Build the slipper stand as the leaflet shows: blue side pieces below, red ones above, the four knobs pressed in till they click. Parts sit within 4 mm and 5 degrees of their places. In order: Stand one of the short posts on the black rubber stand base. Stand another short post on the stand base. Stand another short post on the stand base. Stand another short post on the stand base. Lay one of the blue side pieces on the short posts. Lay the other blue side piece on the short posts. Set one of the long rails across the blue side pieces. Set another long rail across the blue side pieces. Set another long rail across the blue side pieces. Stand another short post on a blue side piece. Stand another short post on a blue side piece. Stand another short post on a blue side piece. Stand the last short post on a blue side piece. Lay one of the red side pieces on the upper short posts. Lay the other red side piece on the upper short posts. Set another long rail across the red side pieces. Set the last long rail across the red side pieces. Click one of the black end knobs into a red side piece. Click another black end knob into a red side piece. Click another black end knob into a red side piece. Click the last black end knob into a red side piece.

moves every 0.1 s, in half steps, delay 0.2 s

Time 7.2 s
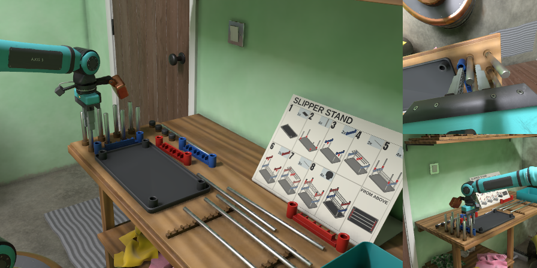C525 R407643571500600500441500581016

hold
R497486499
R499470498
R499448494
R503432488
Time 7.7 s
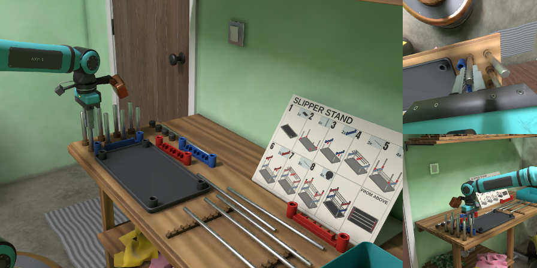C525 R407641571500600500441500581015

R513432469499498503500
R526446450497498503500
R544470436
R557490430
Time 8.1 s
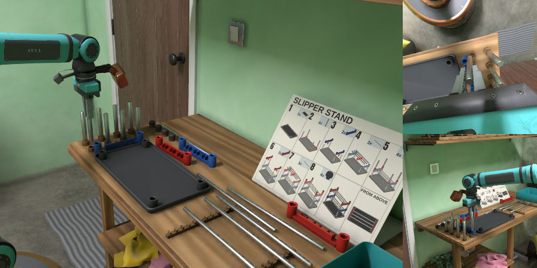C525 R409630566498600500441499580015

R556506437499500498500
R546512450500502496500
R528516469
R511518485
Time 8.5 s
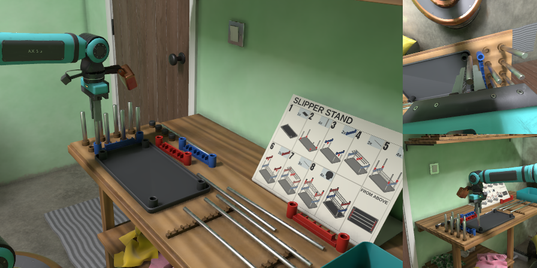C525 R419630555498600500441499581015

hold
hold
hold
R499498498
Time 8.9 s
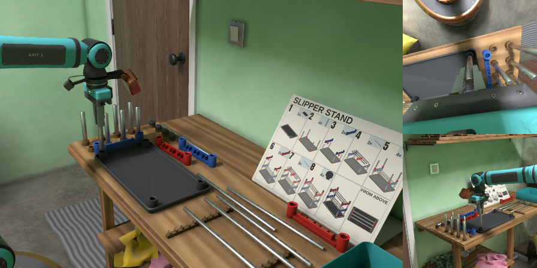C525 R421632553500600500441500581015

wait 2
R498502501
R500508500
R500512500
R500512500
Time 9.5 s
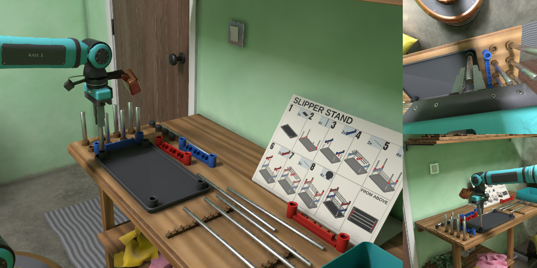C525 R421633553500600500441500581015

R497510499
R497512499
R497512499
R499512498501500497500
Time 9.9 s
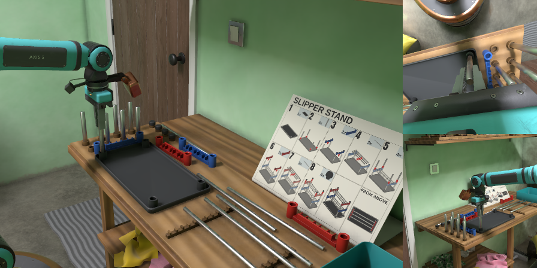C525 R421635553499600500441500581015

R499510498
R499510498
R500512500
R500512500
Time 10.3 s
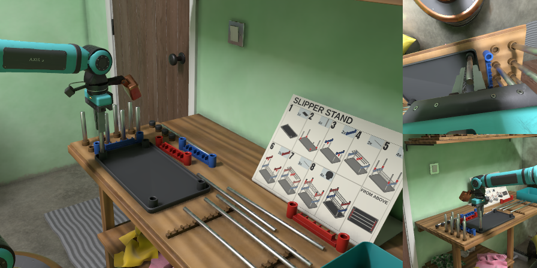C525 R421637553500600500441500581015

R500512500
R497512499
R497510499
hold
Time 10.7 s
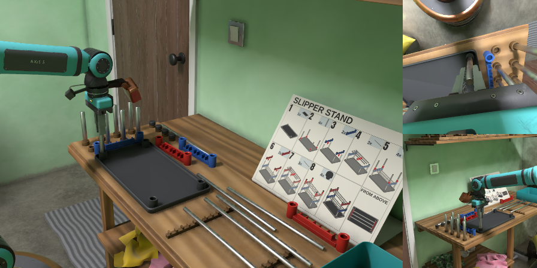C525 R421640553500600500441500581015

R499502498
hold
hold
hold
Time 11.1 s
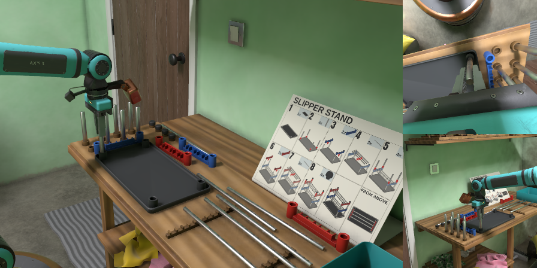C525 R421641553500600500441500581015

R497498499
hold
hold
hold
R499498498500500500523
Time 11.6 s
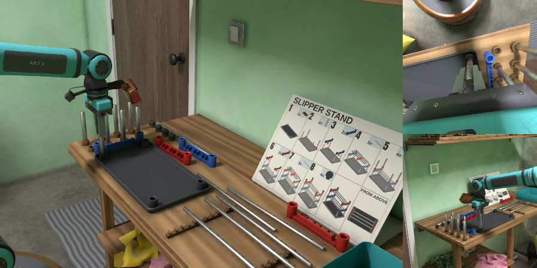C525 R421641553501600500441500581015

hold
hold
hold
R498494501
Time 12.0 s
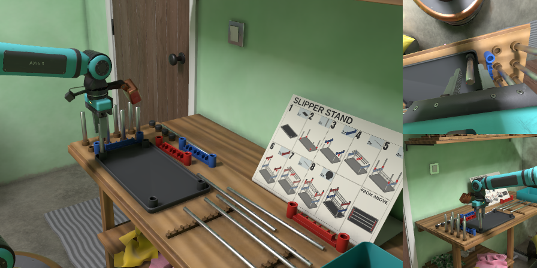C525 R421641553501600500441500581038

R498482501
R500462500
R500434500
R498418505
R497422528
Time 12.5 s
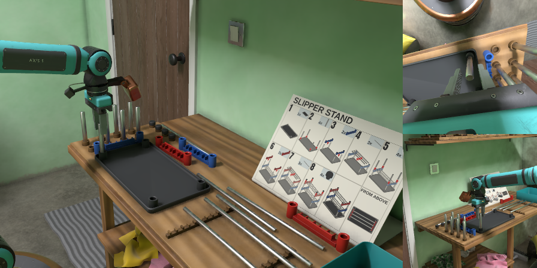C525 R421635553501600500441500581038

R495440554
R495462589499500503500
R492482610
R492502608
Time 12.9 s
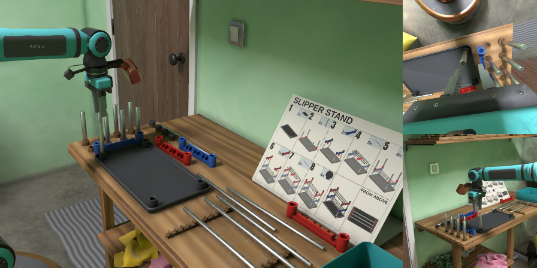C525 R421623562501600500441500581038

R492516588
R493524555
R496524526
R496516506
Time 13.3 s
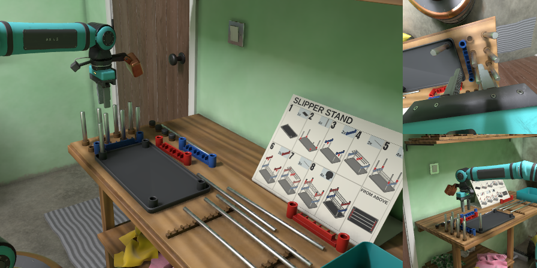C525 R420625579500600499441500581038

hold
R499500498
hold
hold
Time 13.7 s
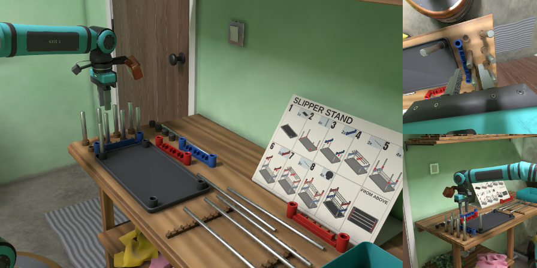C525 R419627580500600500441500581038

R499508498
R497520499500498500500
R497542499
R497556499
R499558498
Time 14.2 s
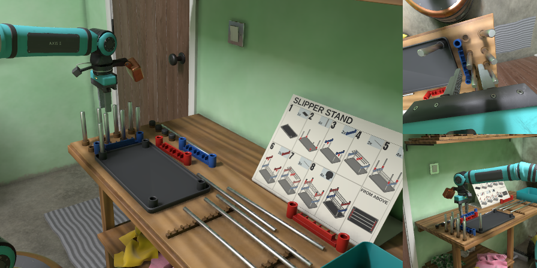C525 R419631580499600500441500580038

R498552496
R498536496
R498524496
hold
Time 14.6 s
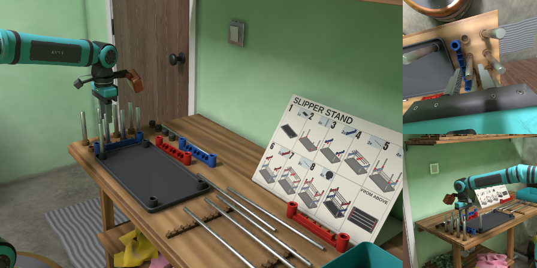C525 R419641580499600500441500580038

hold
hold
R497498499502500499462
hold
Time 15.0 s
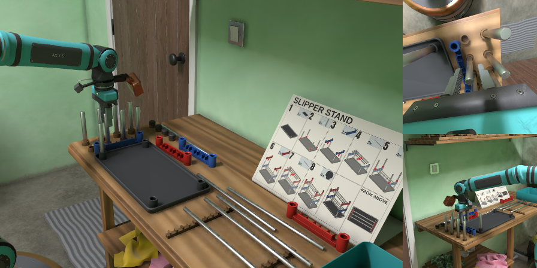C525 R419643580500600500441500580038

hold
hold
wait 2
R499484498
R501468497
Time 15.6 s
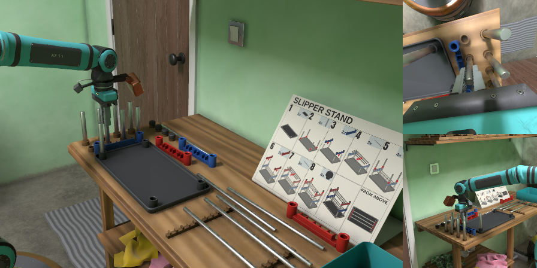C525 R419643580500600500441500580015

R506446493
R515434485
R541436463
R564448442
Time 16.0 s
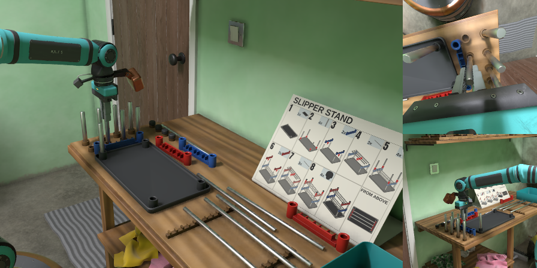C525 R421635579500600501441499580015

R583464425
R592474420
R596480418497500499500
R597486415
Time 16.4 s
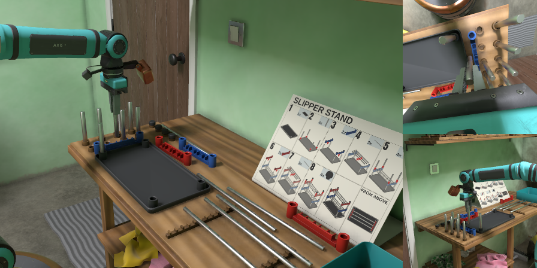C525 R434628568499600501441499580015

R597488415
R598490415
R597492415
R598494415
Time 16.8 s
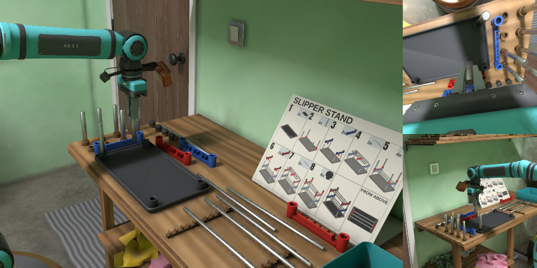C525 R452625553499600501441499580015

R597494415
R597496415
R597496415497502499500
R598498415
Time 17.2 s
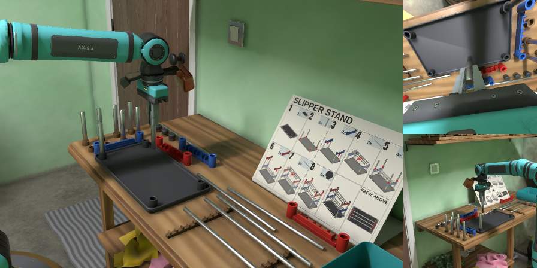C525 R470624538499600501441499580015

R599500416
R597504417
R594510419
R589514423
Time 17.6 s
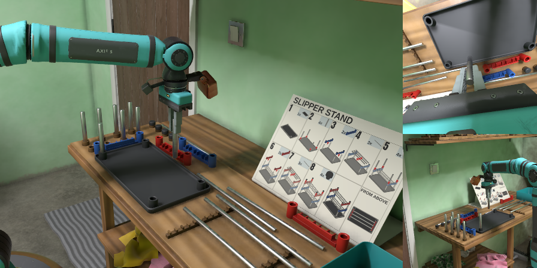C525 R488625522499600500441499581015

R573524436
R556532452
R531534471
R512526488
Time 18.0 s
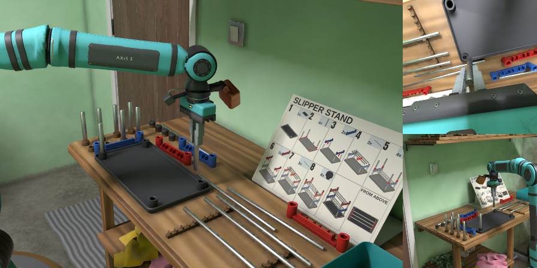C525 R502629510499600500441500581015

R501514497
hold
hold
hold
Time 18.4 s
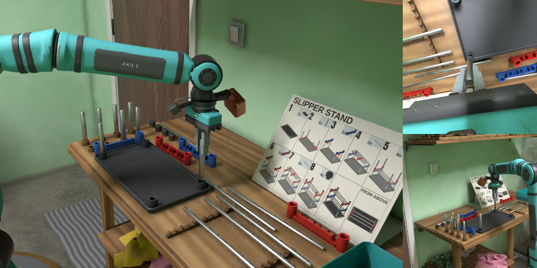C525 R504632509500600500441500581015

hold
hold
R498498501
hold
R496498502
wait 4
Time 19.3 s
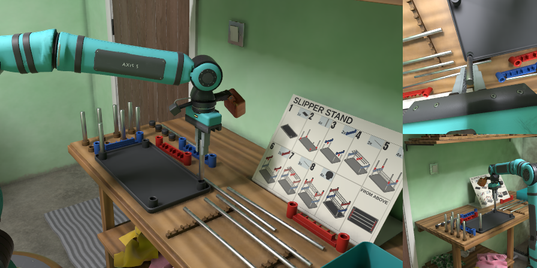C525 R504633509500600500441500581015

R498502501502500499500
R498506501
R497510499
R497510499
R497510499
R498510501
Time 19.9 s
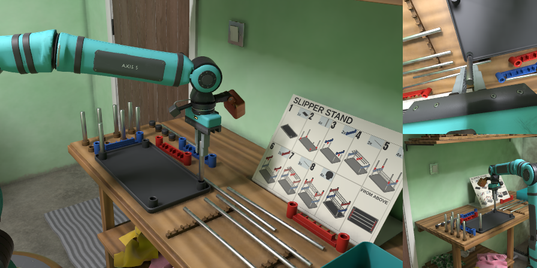C525 R504634509500600500441500581015

R498512501
R498512501
R498512501
R498512501
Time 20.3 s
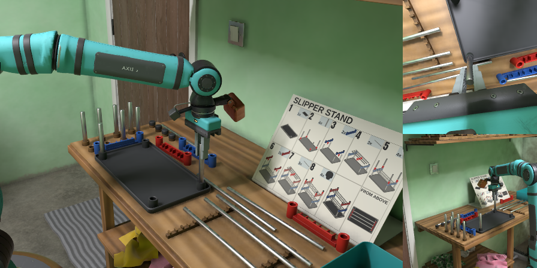C525 R504637509500600500441500581015

R498512501
R497510499
R497510499
R498510501
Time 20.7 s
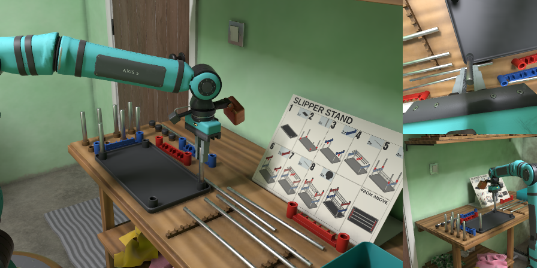C525 R504639509500600500441500581015

R498508501
hold
hold
R498498501
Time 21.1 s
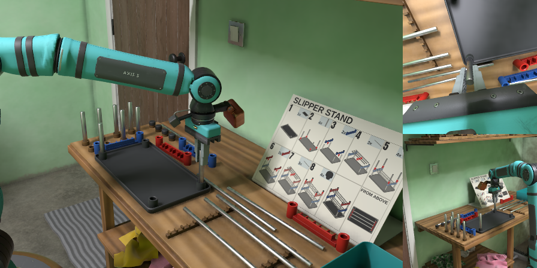C525 R504641509500600500441500581015

hold
hold
hold
R498498501500500500523
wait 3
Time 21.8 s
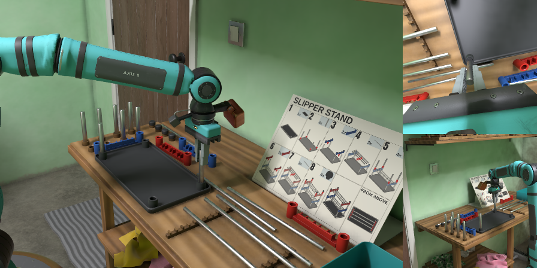C525 R504641509500600500441500581036

R497494499
R497482499
R497464499
R497438499
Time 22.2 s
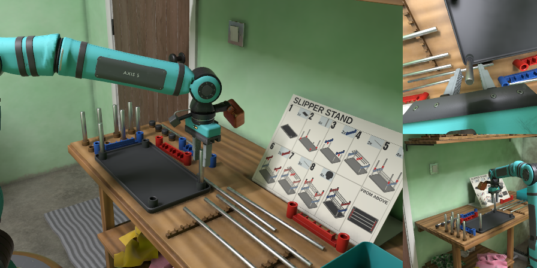C525 R504640509500600500441500581038

R495422504
R483424522
R468438546
R451456573
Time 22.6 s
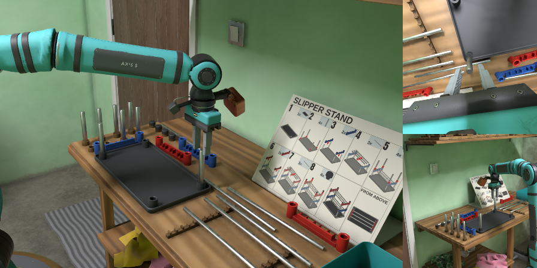C525 R503628510500600500441500581038

R436468590
R430480601
R429486604
R429488604
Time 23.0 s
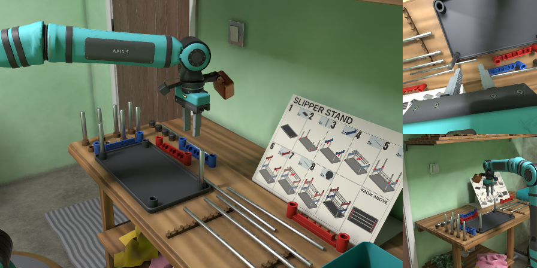C525 R493622525500600500441500581038

R429492604
R427494605
R427494605
R427494605
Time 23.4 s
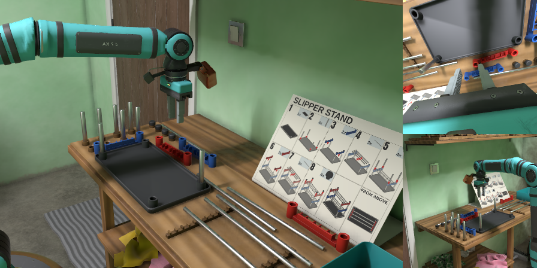C525 R480621545500600499441501581038

R427496605
R427498605
R427500605
R429500604
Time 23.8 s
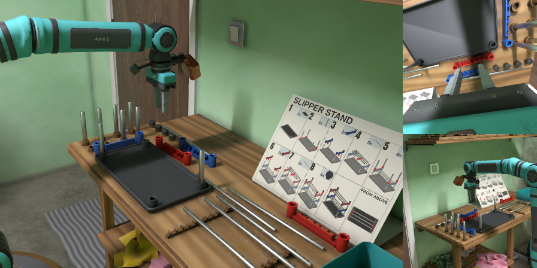C525 R467620564500600499441501581038

R429502604
R429506604
R429512600
R437520588
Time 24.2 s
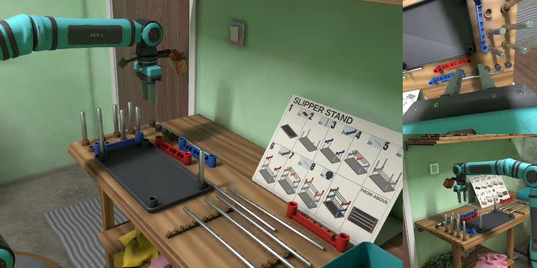C525 R454621584500600499441501581038

R450526571
R469528546
R483524522
hold
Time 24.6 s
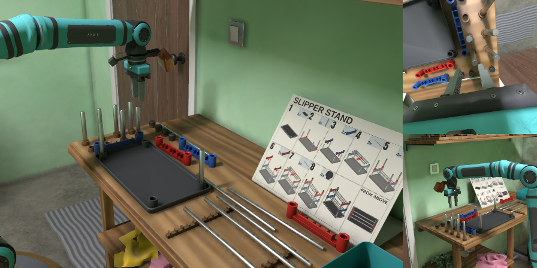C525 R445625598500600499441501581038

hold
R499498498
hold
hold
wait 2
